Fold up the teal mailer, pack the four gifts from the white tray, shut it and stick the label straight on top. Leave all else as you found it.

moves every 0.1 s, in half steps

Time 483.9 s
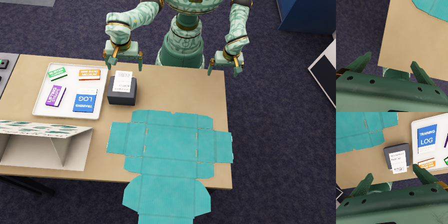C562 R472695401500600500400500501110e496666464 L576719417499600500400499501110e596677486

hold
L498498498
L487492492498504502500
L468482479495508507500e503494479
L450472466493512509500e508490462
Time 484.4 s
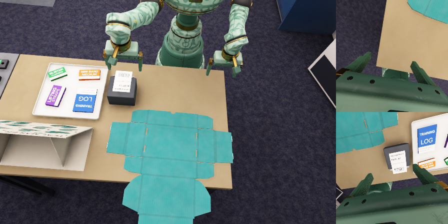C562 R472695401500600500400500501110e496666464 L573717415497600499400497504110e595676483

L434458456492518511500e508484448
L419448450490524516500e506478438
L409438452488526516500e507470428
R500498502 L404430457490530516500e509460419
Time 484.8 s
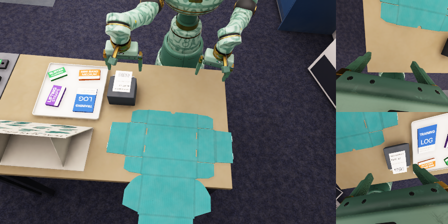C562 R472695401500600500400500501110e496666464 L557707405487599493403489520110e597672470

L405426463494532513500e510448411
L412428472495532509500e511438407
L427432477499528504500e515428406
L447438484502524500500e516416410
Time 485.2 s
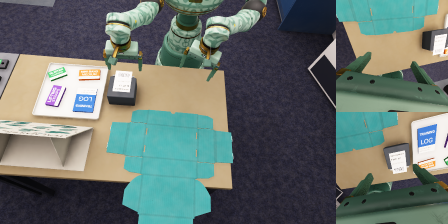C562 R472695401500600500400500501110e496666464 L540694399480598493410485540110e599659451

L467440485505520495500e517406416
L489444482509512490500e516396422
L512448476508504489500e517392432
L529446469508496487500e519390444
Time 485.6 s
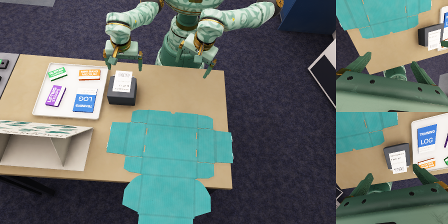C562 R472695401500600500400500501110e496666464 L535681394487599500414489549110e602638435

L543444463508488485500e519388454
L552440457506480485500e519388465
L555436455504476489500e519394477
L557430454501474492500e518404485
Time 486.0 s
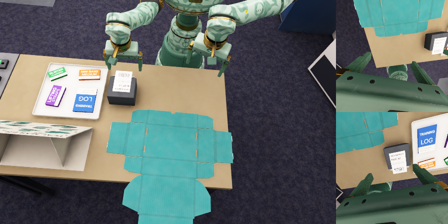C562 R472695401500600500400500501110e495666464 L546669385497600503407496538110e606615427

L556432458499474494500e515412490
L550436461499474496500e512420496
L541444467498478498500e510436500
L534452474498482498500e509452503
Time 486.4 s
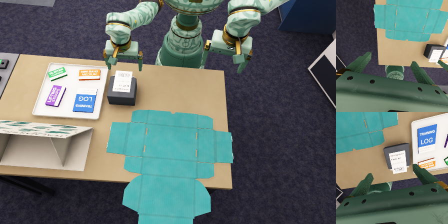C562 R472695401500600500400500501110e495666464 L556655377500600501402499520110e609598426

L526464484498486498500e507466503
L515478490498490500500e504482501
Le500492500
L500498500
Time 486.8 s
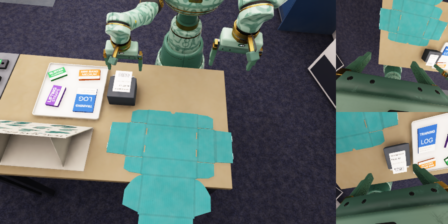C562 R472695401500600500400500501110e495666464 L560651374500600500401500512110e610593426

hold
hold
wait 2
R498498500
R488496498499496504500
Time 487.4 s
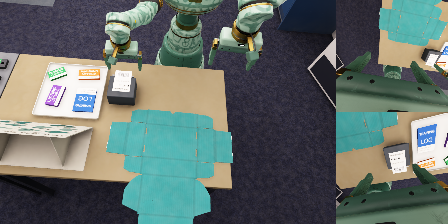C562 R472695401500600500400500501110e495666464 L560650374500600500401500512110e610593426

R468488493496486515500
R445478487496476525500
R422466480496466535500
R405454475495456545500e439504498
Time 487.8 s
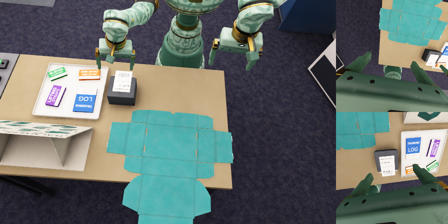C562 R461690398483599496403483484110e490666463 L560650374500600500401500512110e610593426

R392438471497448557500e421506503
R383422464501440567500e410500505
R382404458508434576500e404494506
R389390453516428585500e394486509
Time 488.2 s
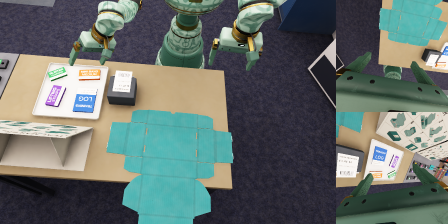C562 R437675390444581481436444447110e471666463 L560650374500600500401500512110e610593426

R407382450523426591500e389480516
R425380447532424598500e384470523
R449388448541426603500e383460529
R472406450547430602500e386452533
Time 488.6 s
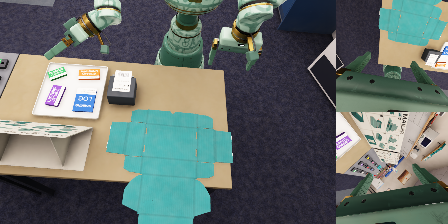C562 R420651379419538456519445419110e447660467 L560650374500600500401500512110e610593426

R491428455551434599500e393444538
R504454461554438597500e400438543
R512484474558444592500e408432545
R512510486559448588500e417428548
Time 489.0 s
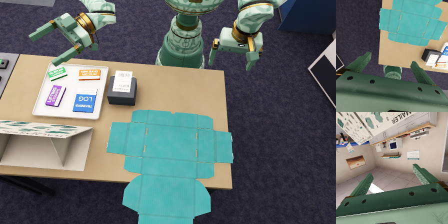C562 R420641371431506428572513432110e426647475 L560650374500600500401500512110e610593426

R508530499555452578500e429426548
R502544510554458568500e441428546
R495550519548466557500e452434542
R490550526542472548500e463442536
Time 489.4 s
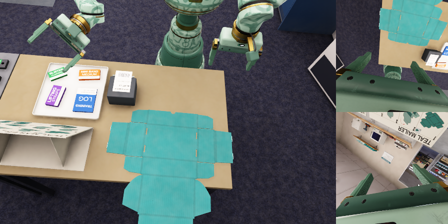C562 R419650373453507412565570471110e413632485 L560650374500600500401500512110e610593426

R486546527537476539500e471450531
R488536524527482528500e480460524
R491526520519488517500
R496512511510494509500
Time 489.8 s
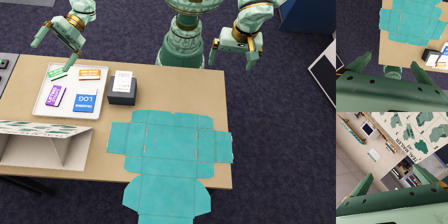C562 R417658378463517409550587496110e409624490 L560650374500600500401500512110e610593426

R497504505505498503500
hold
hold
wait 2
R502498502
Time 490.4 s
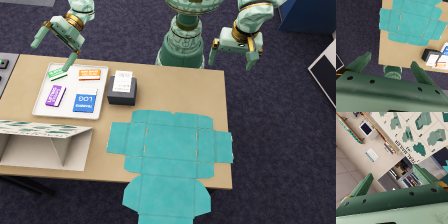C562 R416658379463518409548587498110e409623491 L560650374500600500401500512110e610593426

hold
hold
R500498502
R502494500498498502500
R508480489496492511500
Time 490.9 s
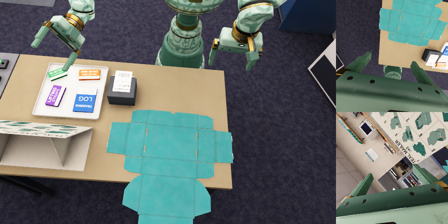C562 R417658379464518409548588498110e408623491 L560650374500600500401500512110e610593426

R519460477491480522500
R531440467490468536500e496480490
R545428462488460551500e494470489
R555424463491452566500e496470487
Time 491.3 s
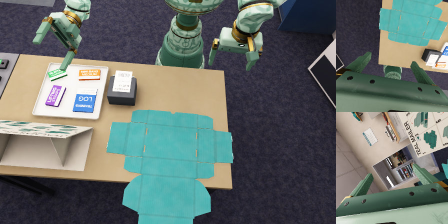C562 R423647372481504402525597499110e408620489 L560650374500600500401500512110e610593426

R558436470495448580500e495470493
R551456479500450589500e495468495
R535482490508454598500e494466501
R506506499515460603500e494464501
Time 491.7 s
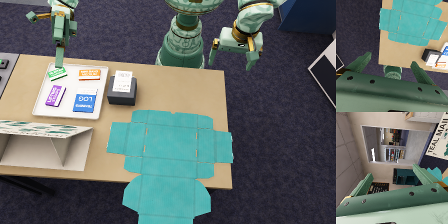C562 R433637366516504401462593497110e407613488 L560650374500600500401500512110e610593426

R471526507520472600500
R439534512526484597500
R417534515527492589500
R406526517525500577500e495472507
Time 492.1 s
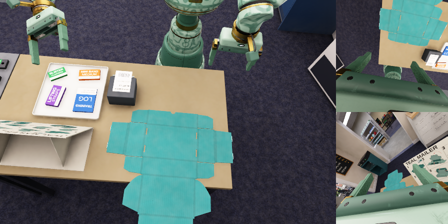C562 R424643368520531407415553499110e406608489 L560650374500600500401500512110e610593426

R408518519522506563500e497474505
R424508518518508546500e497482507
R450506514513506528500
R477500506
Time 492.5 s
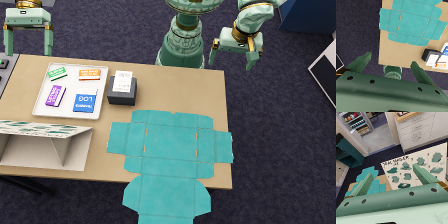C562 R406646372500550413401511507110e405604491 L560650374500600500401500512110e610593426

hold
R502500500500500500500
hold
R502498502500500500460 L500498502500500500460
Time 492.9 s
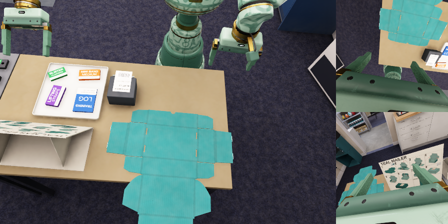C562 R405646372499550414401510507110e405604491 L560650374500600500401500512109e610593426

R540502510514500500460 L500498502500500500460
R591506524532500499460 L502496502500500498460
R623506533542500499460 L504496501500500498460
R631506535547500501460 L502498502500500500460
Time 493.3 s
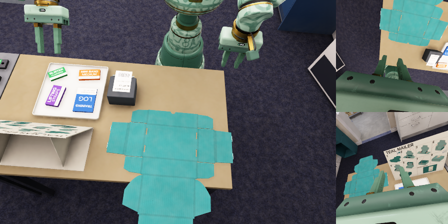C562 R424648377499569427401508509030e406603488 L560650374501600500401501512016e610592427

R633508535549500500460e519488432 L500500502500500500470
R633508535548500498500e529482416
R632506537548500498500e538476409
R634506539551500500500
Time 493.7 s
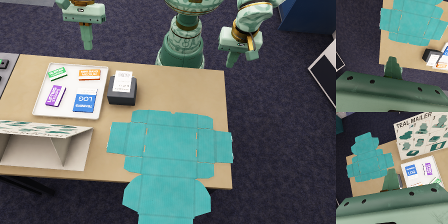C562 R451649384499589455401505512000e411600473 L560650374501600500401501512000e610593426

R632504539551498500500
R636504541550498498500
R634504541550500498500
R630502540549500500500
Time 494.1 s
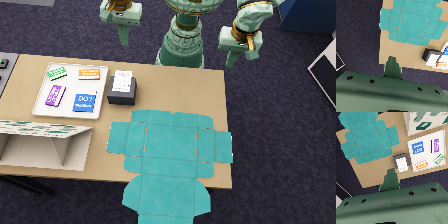C562 R479650392500599489401501513000e425594452 L560650374501600500401501512000e610593426

R596500529535500500500
R543498515
R507498507504500497500
hold
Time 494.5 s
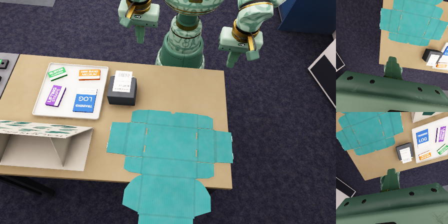C562 R488650395500600500401500513000e435591444 L560650374501600500401501512000e610593426

hold
R502500500
R502500500
R502500500 L502498500
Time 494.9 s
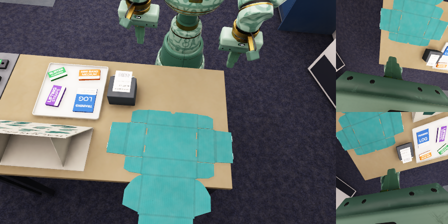C562 R488650395500600500401500513000e435592444 L560650374501600500401501512000e610593426

hold
R500500500
L502500502
hold
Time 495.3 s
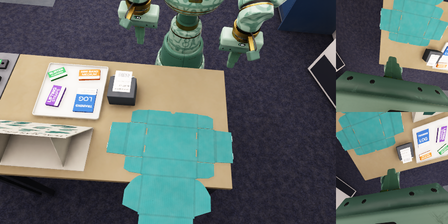C562 R488650395500600500401500513000e435592444 L560650374501600500401501512000e610593427

B501498502
B503489511
B508475525
B512462538
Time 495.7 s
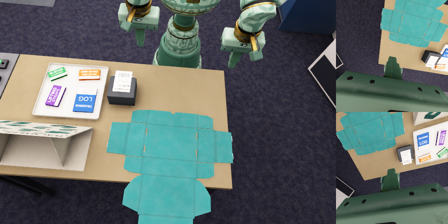C562 R488650391500600499400500508000e432592439 L561650373500600500400500507000e608593427

B516452547
B517449549
R500500500 B516454546
B512464537
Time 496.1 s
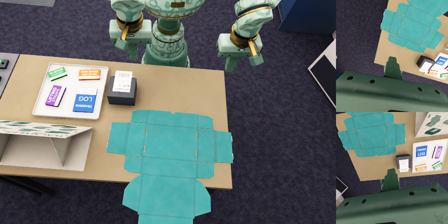C562 R484651376500600500400500494000e424592417 L558650369501600500400501494000e599593430

B507477523
hold
hold
hold
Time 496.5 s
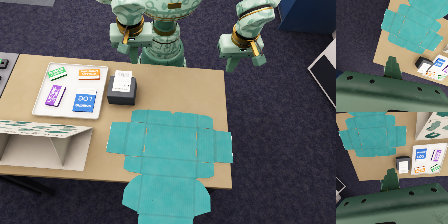C562 R484650374500600500400500491000e422592411 L559650369501600500400501491000e597593431

hold
hold
hold
hold
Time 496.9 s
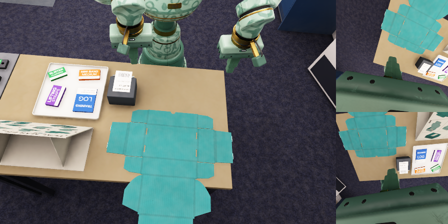C562 R484650374500600500400500492000e422592411 L559650369501600500400501491000e597593431

hold
hold
hold
hold
R500506502e500504498 L500506502e502512498
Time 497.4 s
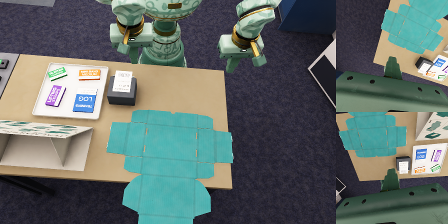C562 R484650374500600500400500492000e422592411 L559650369501600500400501491000e597593431

R500516502e500514498 L500516502e504522497
R500526500e499526496 L500526500e503532495
R500534498e499534496 L500534498e505538495
R500542500e497540494 L500542500e507546495
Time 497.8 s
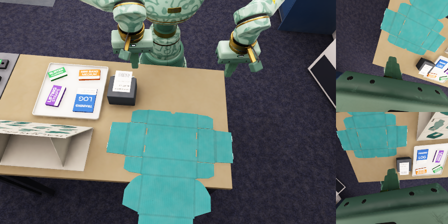C562 R484657374500600500400500492000e422597410 L559657369501600500400501491000e598599430

R500548502e497544494 L500548502e509550494
R500548502e497542494 L500548502e509548494
R498546500e497542494 L500546502e507546493
R500536500e497536494 L500536500e505538493
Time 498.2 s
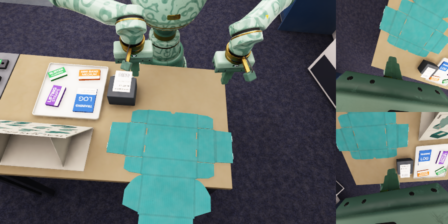C562 R484667374500600500400500492000e421606409 L559667369501600500400501491000e600610429

R500530502e499530494 L500530500e507534495
R500534502e499534494 L500534502e507536493
R500534500e499534494 L500534502e507534493
R500534500e499534494 L500534500e507534493
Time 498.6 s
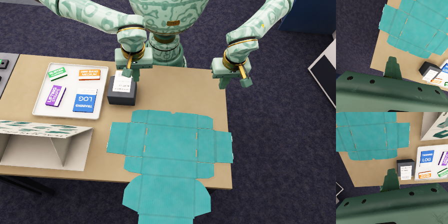C562 R484675374500600500400500492000e421613408 L559674369501600500400501491000e601617428

R500536502502500500500e499536492 L500536500e507538493
R500532502e497536492 L500534500e507536493
R500532500e497536492 L500534500e507534493
R500536500e497536492 L500536502502500500500e507536493
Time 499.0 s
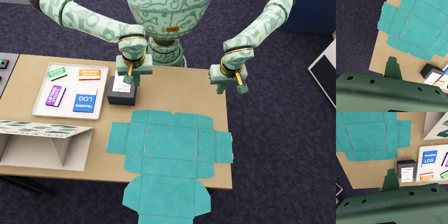C562 R484681374500600501400500492000e420621407 L559681369501600500400501491000e603625426

R500538500e497538492 L500538502e509538492
R500542502e497540492 L500540500e511542492
R500540500e496540490 L500540500e511540492
R498542502e496542490 L500540502e513540492
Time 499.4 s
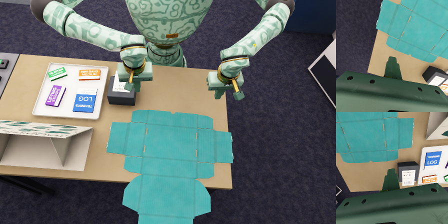C562 R484690374500600501400500492000e419629405 L559690369501600501400501491000e605633424

R498542502e496544490 L498542502e513542490
R500542500e496544488 L498544500e513544490
R500544500e496546488 L500544500e513544490
R500546502e496546488 L500546502e515544490
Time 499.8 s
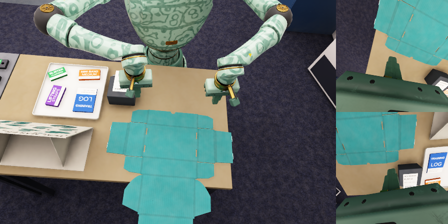C562 R484701374500600501400500492000e418639403 L559701369501600501400501491000e607643422

R500542502e496544488 L500542502e513540490
R500540502e496542488 L500540502e513538490
R500540500e496542488 L500540502e513538490
R498542500e496542488 L500540502e513538490
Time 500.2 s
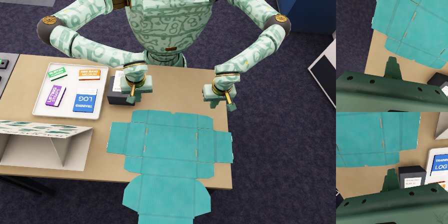C562 R484710374500600501400500492000e417648400 L559710369501600501400501491000e610651420

R498538502e494540489 L500538502e513536490
R500530502498500500500e496536488 L500530500498500500500e513530490
R500524502e496530490 L498522502e511524490
R500514502e497518494 L498512502e507512495
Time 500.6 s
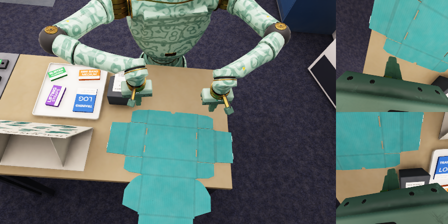C562 R484717374500600500400500492000e416656398 L559716369501600500400501491000e613658418

Le502502498
hold
hold
R500502502 L500502502
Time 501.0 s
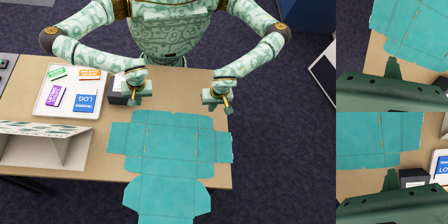C562 R484717374500600500400500492000e416657398 L559716369501600500400501491000e613658417

hold
R498504502 L500506502
R496542501 L498544500
R494582501 L494586499500502502500
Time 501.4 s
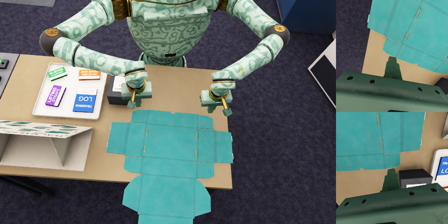C562 R484720374500600500400500492000e416658398 L559720369501600500400501491000e613660417

R494576501 L493578497
R498540500 L496540499
R500510502 L498510502
hold
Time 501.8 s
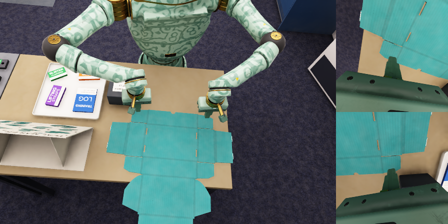C562 R483730374500600500400500492000e416664397 L558731369500600500400500492000e612667416

hold
hold
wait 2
R498498502 L498498502
R496498503
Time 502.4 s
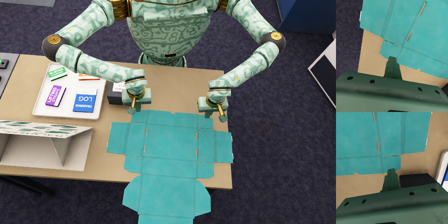C562 R483731374500600500400500492000e415664397 L558731369500600500400500492000e612667416

L498498502
hold
hold
R501536504 L506534501
